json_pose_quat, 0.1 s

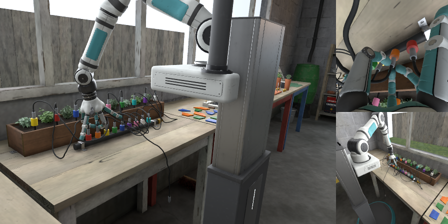R 532 156 77, 1 -25 -97, 100 1 1, 16, tips 0 -17 132, 112 -37 130, 10 13 132, -9 12 132, -109 -36 132. Base. Camera -383 826 455, 59 -77 -25, -78 -62 5
{"arm": {"position": [0.532, 0.156, 0.077], "rotation": [0.093, 0.699, 0.703, -0.088], "gripper": 0.016, "thumb": [0.000, -0.017, 0.132], "index": [0.112, -0.037, 0.130], "middle": [0.010, 0.013, 0.132], "ring": [-0.009, 0.012, 0.132], "little": [-0.109, -0.036, 0.132]}, "base": [0.000, 0.000, 0.000]}

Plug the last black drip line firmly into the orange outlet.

{"arm": {"position": [0.531, 0.158, 0.082], "rotation": [0.036, 0.705, 0.708, -0.037], "thumb": [0.000, -0.017, 0.133], "index": [0.117, -0.038, 0.124], "little": [-0.113, -0.037, 0.129]}}
